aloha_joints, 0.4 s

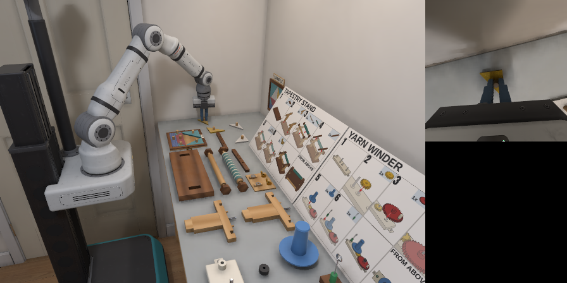R joints -32 39 94 6 44 -51, 553 328 21, 1 9 -100, 98 -18 0, 11. Torso joints 425. Base. Camera 217 -1078 638, 23 86 -46, 96 -27 -1
[-0.560, 0.673, 1.637, 0.103, 0.774, -0.898, 0.10, 0.425, 0.000, 0.000, 0.000]

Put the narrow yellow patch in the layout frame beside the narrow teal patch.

[-0.559, 0.644, 1.631, 0.101, 0.810, -0.908, 0.00, 0.425, 0.000, 0.000, 0.000]
